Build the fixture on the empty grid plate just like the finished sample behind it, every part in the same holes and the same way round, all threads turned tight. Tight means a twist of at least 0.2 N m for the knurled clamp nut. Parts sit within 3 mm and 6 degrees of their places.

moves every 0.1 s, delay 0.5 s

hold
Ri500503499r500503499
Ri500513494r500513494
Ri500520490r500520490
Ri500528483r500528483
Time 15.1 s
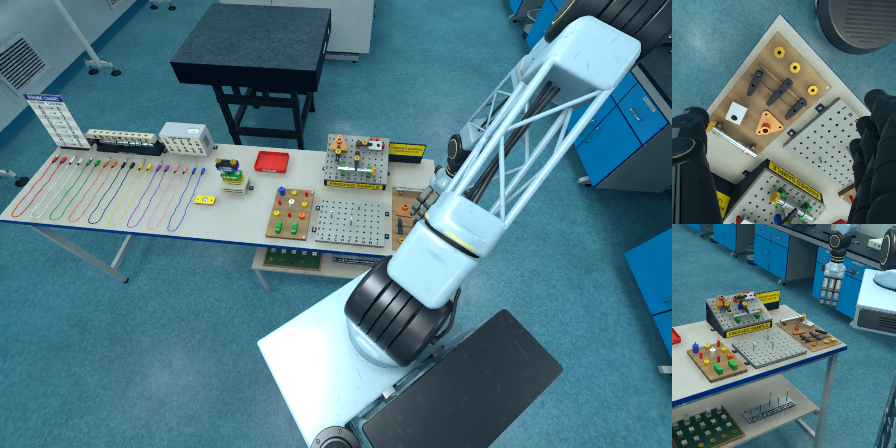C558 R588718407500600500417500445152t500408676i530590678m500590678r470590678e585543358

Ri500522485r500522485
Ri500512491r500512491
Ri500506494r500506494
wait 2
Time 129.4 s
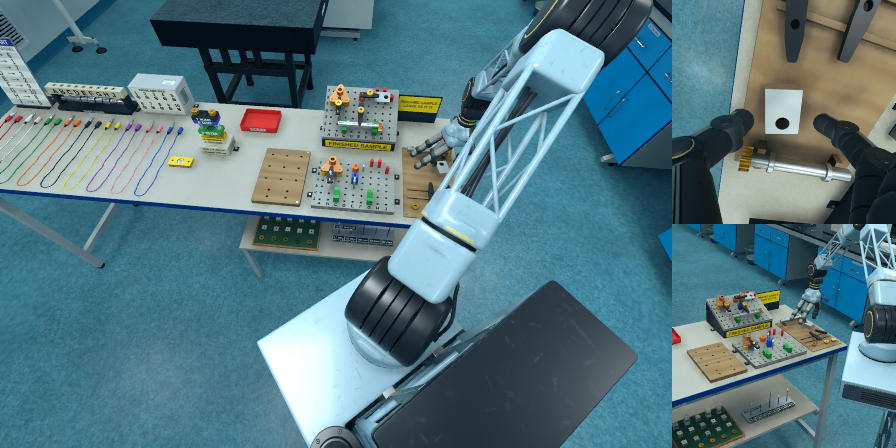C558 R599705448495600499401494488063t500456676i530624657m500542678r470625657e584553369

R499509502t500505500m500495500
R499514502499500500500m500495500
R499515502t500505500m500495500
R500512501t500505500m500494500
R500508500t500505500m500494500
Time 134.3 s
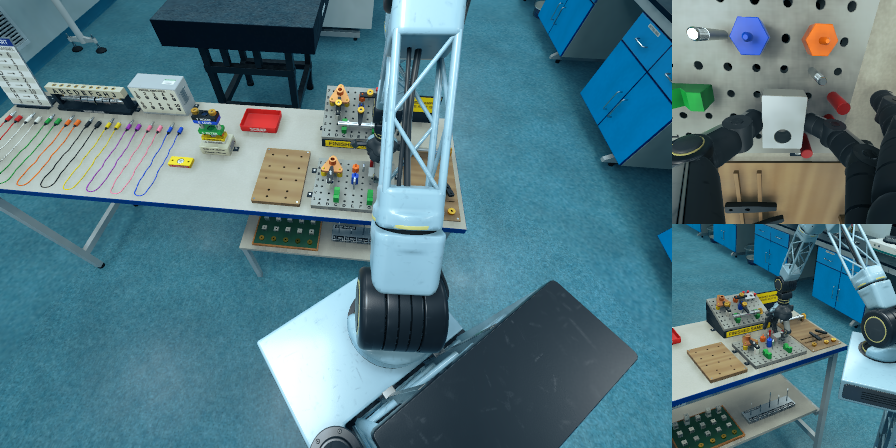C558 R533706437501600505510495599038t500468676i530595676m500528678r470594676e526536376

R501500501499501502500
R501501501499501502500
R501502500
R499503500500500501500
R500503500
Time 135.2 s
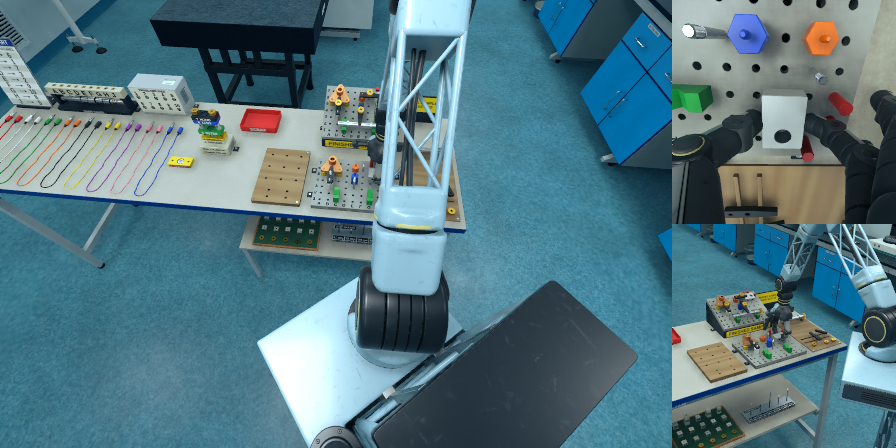C558 R534707437499600504511496599038t500468676i530595676m500528678r470594676e529537377

R501500500t500518495m500472490
R501501500t500508498m500488497
Rt500499500m500500501
Rm500501500
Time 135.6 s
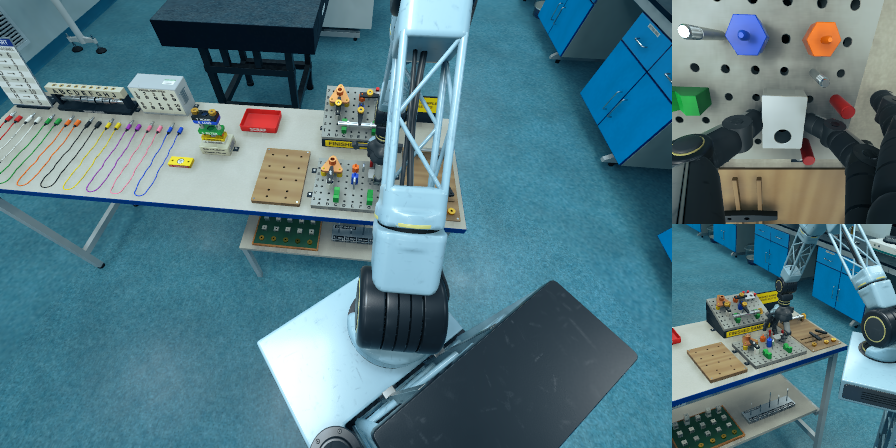C558 R533708437498600504511496599038t500468676i530595676m500528678r470594676e529537377

R500499500t500499500
R499497500m500500499
R500492500t500498500i500502499m500502500r500502499
R500487500t500494500i500508496m500507500r500509496
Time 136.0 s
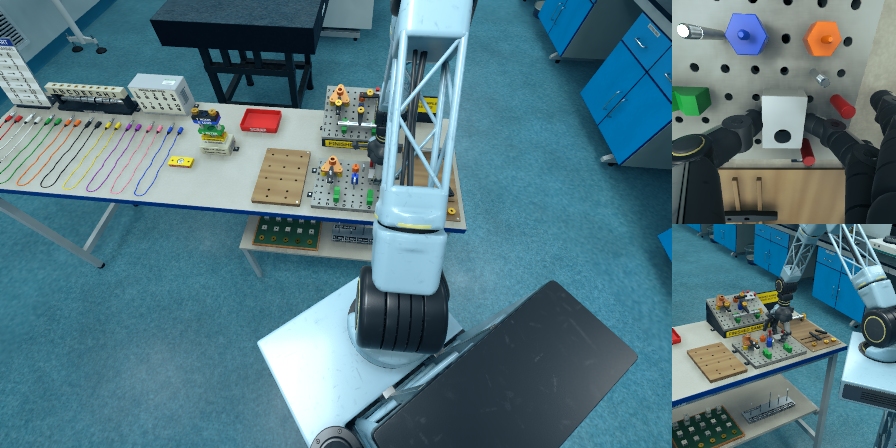C558 R534708437498600504511496599039t500467676i530595676m500529678r470594676e529537377

R500484500t500493500i500517491m500507500r500519490
R500486500t500496500i500519488m500505500r500517490
R500491499t500499500i500516489m500501500r500516489
Rt500501500i500513490r500512491
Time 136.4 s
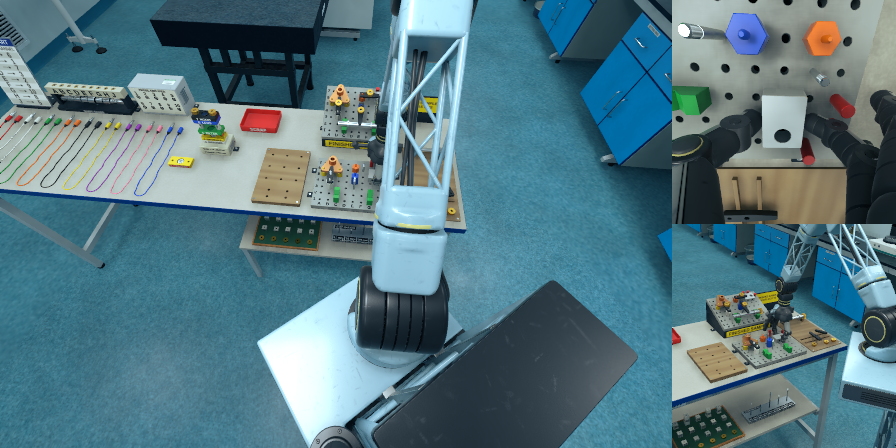C558 R533707437498600504511496599043t500465676i530595676m500531678r470594676e529537377

Ri500510492r500511492
Rr500506496
Rr500504497
R499500500t500503500i500502499m500496500
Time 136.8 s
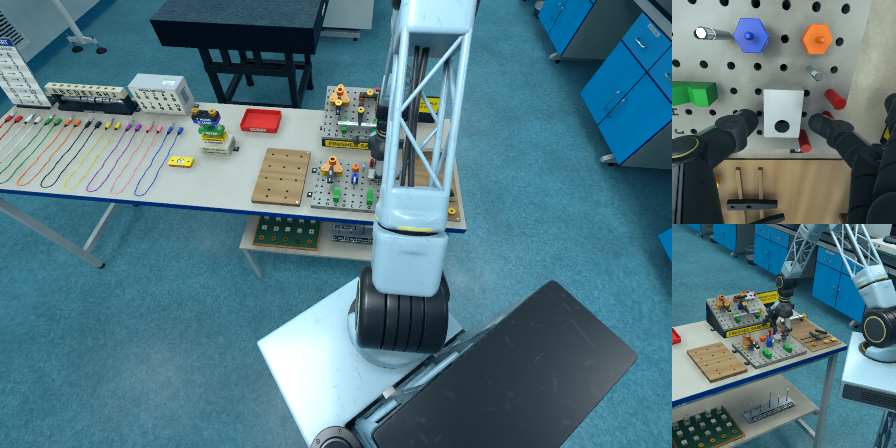C558 R534702437498600504511496599054t500460676i530612667m500537678r470611667e529533373

R498501499t500507500m500492500
R498501498t500510500m500490500
R498501497t500511500m500489500
R498500498t500512500m500488500
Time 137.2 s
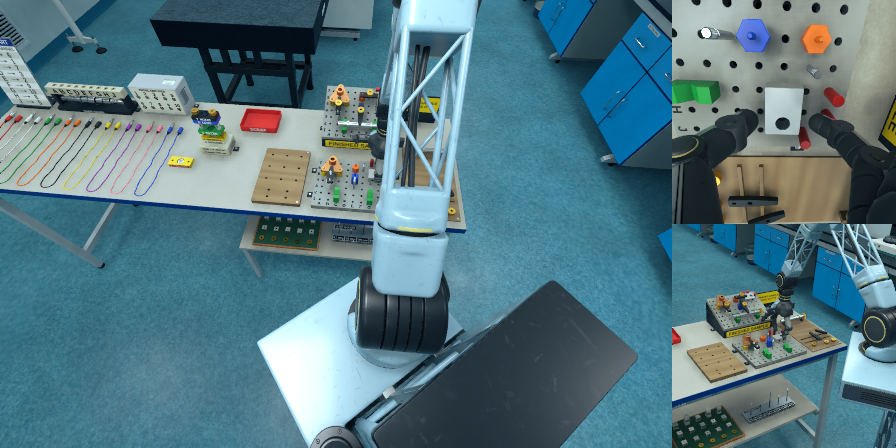C558 R534701437498600504511496599053t500461676i530623658m500537678r470624658e529533373

R498501498t500512500m500488500
R499503499t500512500m500494500
R500506499t500505500m500494499
R500506501t500505500
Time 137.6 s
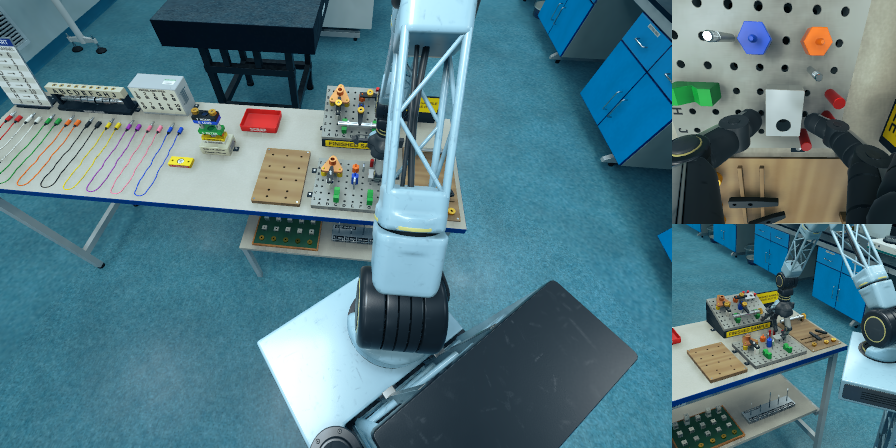C558 R533701436498600504511496599035t500469676i530625657m500527678r470625657e528533373

R501503505t500503499i500499501m500492498r500499501
R502501510t500507497i500495504m500488495r500495504
R503500514t500509496i500493506m500486494r500491508
R503500516t500500501i500501499m500504502r500501499
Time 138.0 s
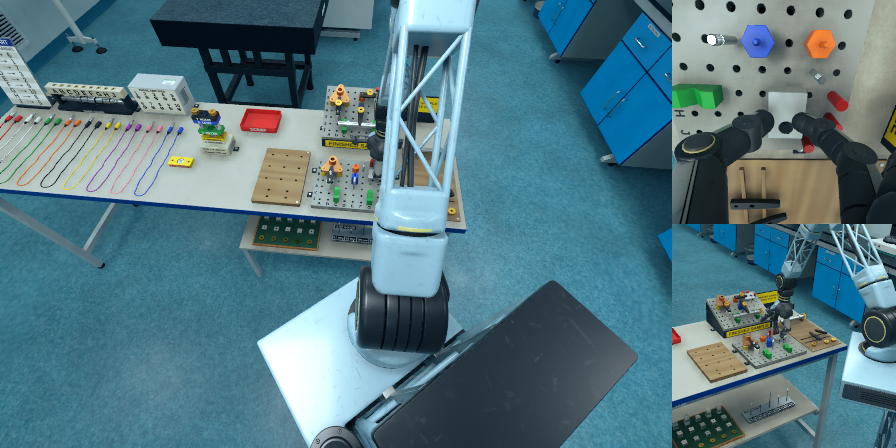C558 R532703436498600504511496599013t500481676i530625657m500517678r470625657e528534374

R504499515
R503499511
R502500507
R501500503i500501499r500501499
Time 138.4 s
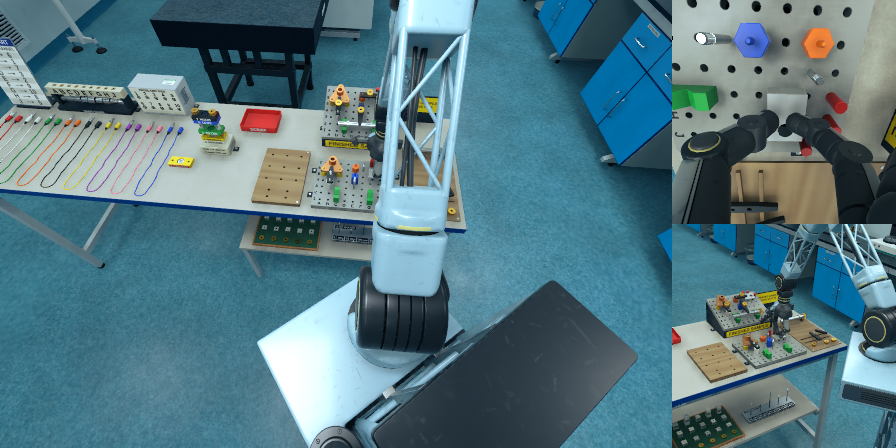C558 R533704438498600504511496599000t500485675i530622660m500508675r470622660e529535376

hold
Rt500502499
hold
hold
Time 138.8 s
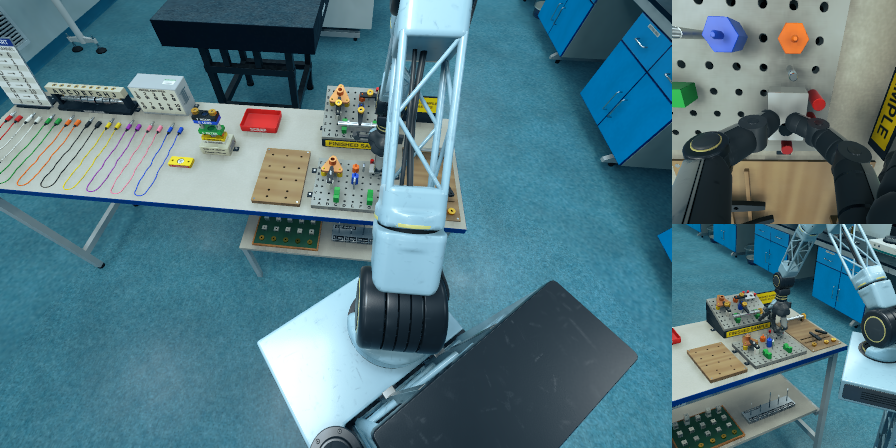C558 R534703443498600504511496599007t500483676i530624658m500513678r470624658e529537377

R501490500t500499499m500504500
R503479501t500495499m500509500
R510469504t500490499m500511500
R520467508501500500500t500488500m500511500
R536471515503500499500t500489500m500510500
R548480520506500499500
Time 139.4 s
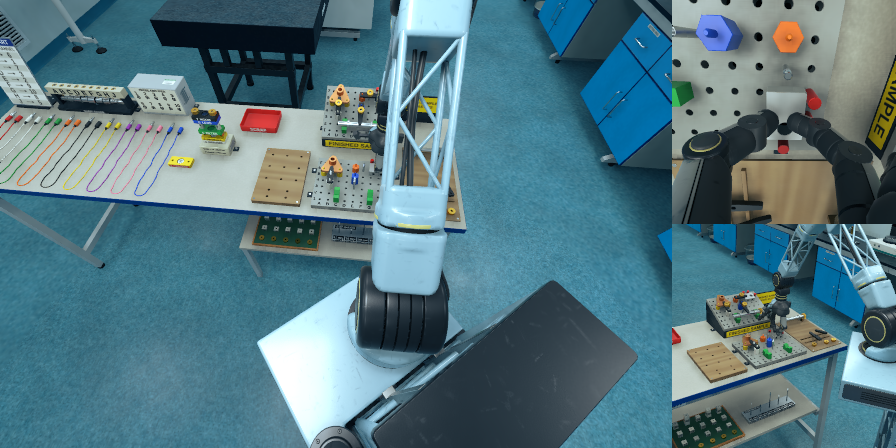C558 R535702444498600504511496599009t500482676i530624657m500514678r470624657e529537376

R555489522509500498500
R558496523511500498500t500498500
R558500523512500498500
R558503523512500498500
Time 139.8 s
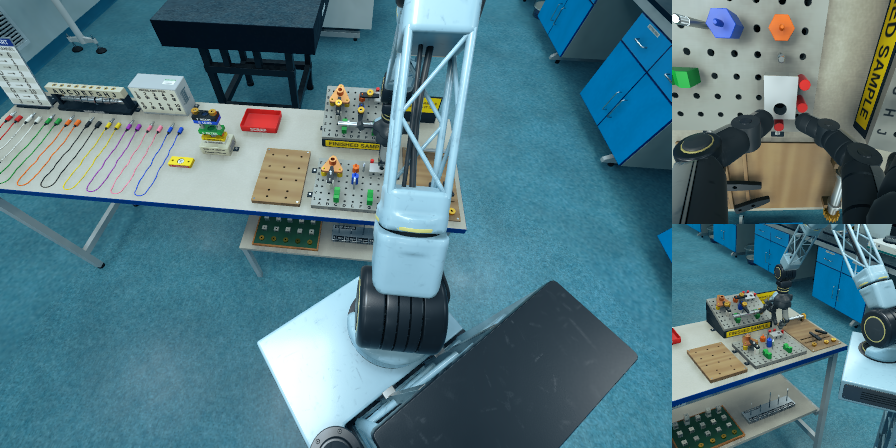C558 R540691446498600506511495599029t500473676i530624657m500525678r470624657e532531370

R557510523512500498500
R554517522511500498500
R543526518508500498500
R530532513
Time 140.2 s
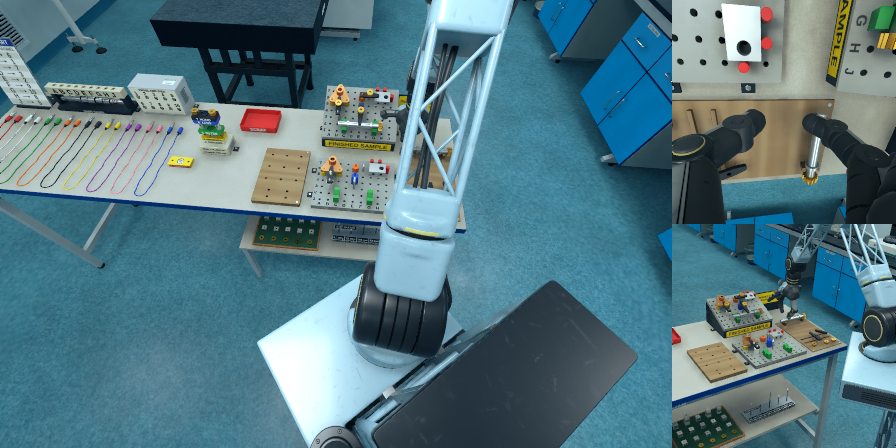C558 R565687457501598520510480598039t500468676i530625657m500530678r470624657e545532369

R515533507
R507528503
R502517500
R500506500
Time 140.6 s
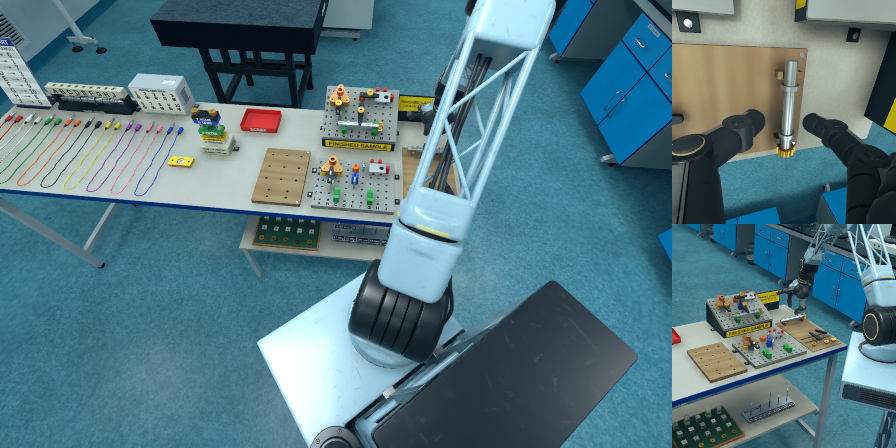C558 R585692465503595532510468594039t500468676i530625657m500530678r470624657e561540371

hold
hold
hold
R499506502t500503500m500497500
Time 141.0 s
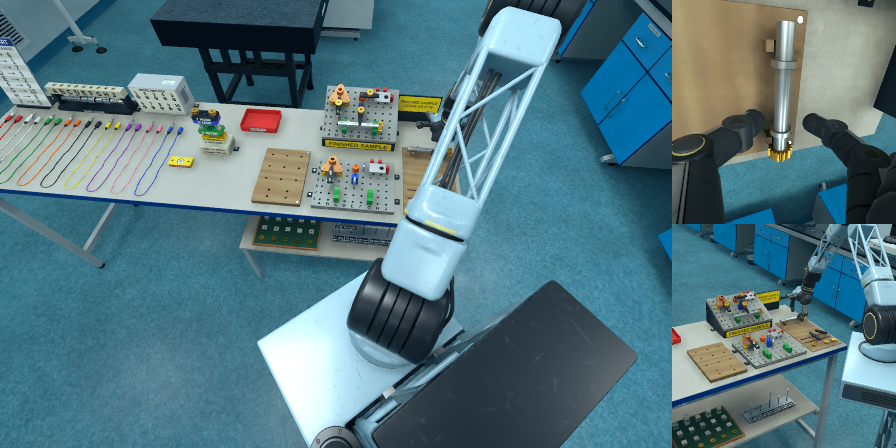C558 R591704468504594534510466594040t500468676i530625657m500530678r470624657e567548375

R499512505t500505500m500495500
R499514506
R500512505t500505500m500495500
R500508503t500505500m500495500
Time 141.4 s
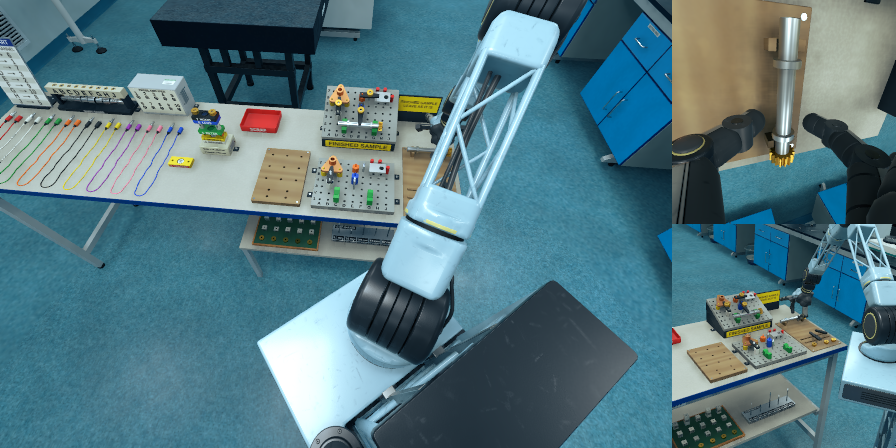C558 R591704468504594534510466594040t500468676i530625657m500530678r470624657e567548376

R500506502m500495500
Rt500504500m500495500
Rt500504500m500495500
Rt500504500m500495500
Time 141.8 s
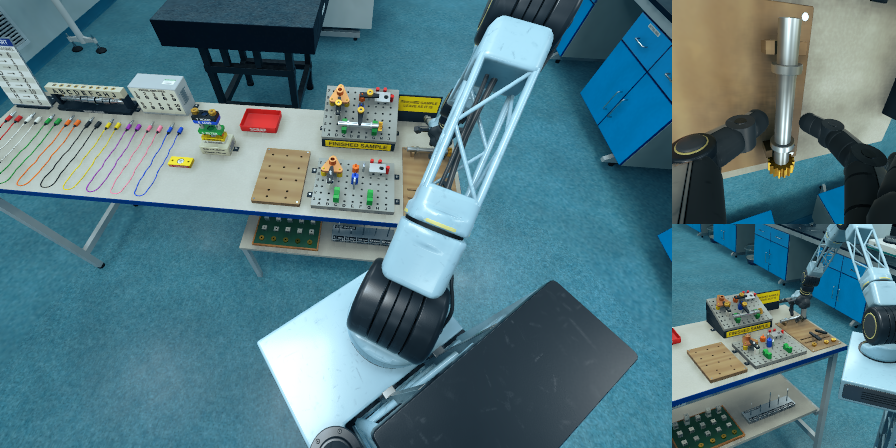C558 R591710470504594534510466594029t500473676i530625657m500525678r470624657e567552379

Rt500504500m500495500
Rt500502499m500495498
R500500500t500510496i500495504m500483493r500495504
Rt500517493i500493506m500473487r500493506
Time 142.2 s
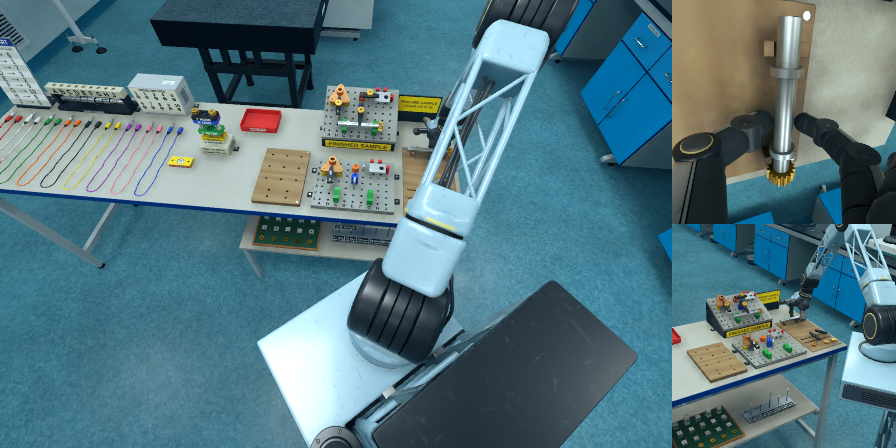C558 R591711470504594534510466594018t500478676i530625657m500519678r470624657e568553379

Rt500520492i500493506m500470485r500493506
Rt500520492i500492506m500470485r500492506
Ri500492506r500492506
R500498500i500492506r500492506
R500495500i500492505r500492505
R500489500i500492505r500492505
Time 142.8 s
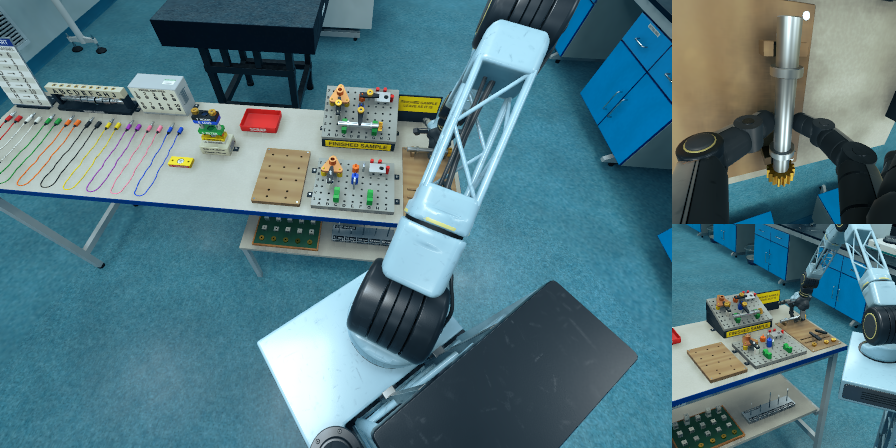C558 R591711470504594534510466594014t500480675i530620661m500517678r470620661e568553379

R499480499i500492505r500493504
R496470496i500492505m500470485r500492504
R490461492
R478459483i500497501r500494503
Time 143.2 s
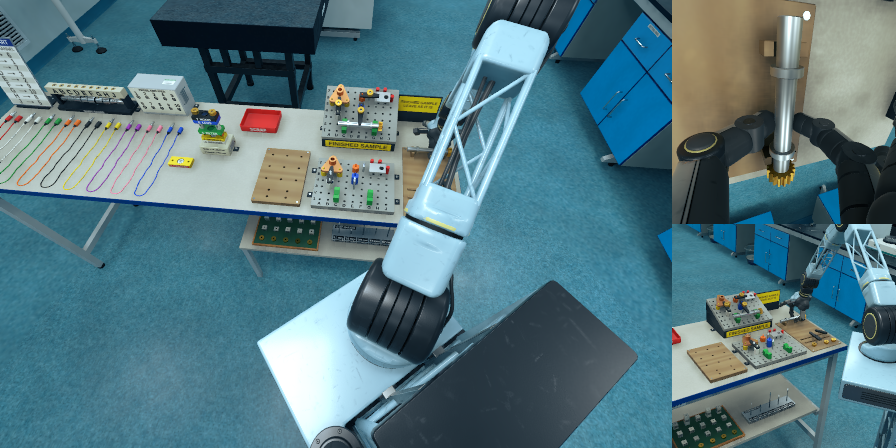C558 R591711470504594534510466594014t500480675i530611668m500517678r470611668e568553379

R466463474501500500500i500499500r500495502
R455474466
R450484463i500497501r500497501
R449492461501500500500
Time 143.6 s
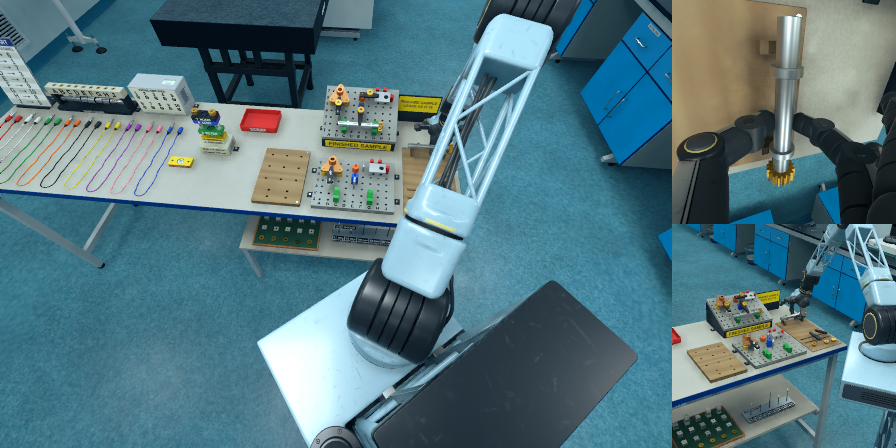C558 R590703469504594534510466594014t500480675i530601674m500517678r470601673e564546375

R449497461
R449499460501500500500i500498501
R448499461501500501500
R447499461501500500500
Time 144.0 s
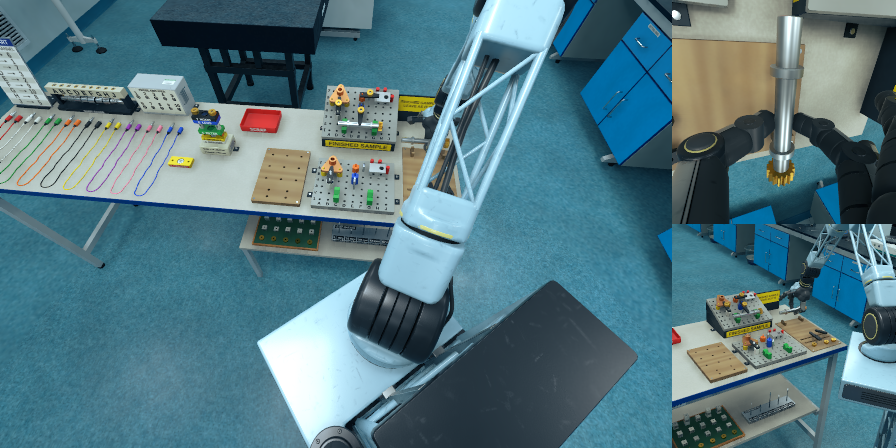C558 R573690457504593535510464593014t500480675i530598675m500517678r470595676e553531365

R448498460501500500500
R447499460501500500500
R448499461501500500500
R449503462
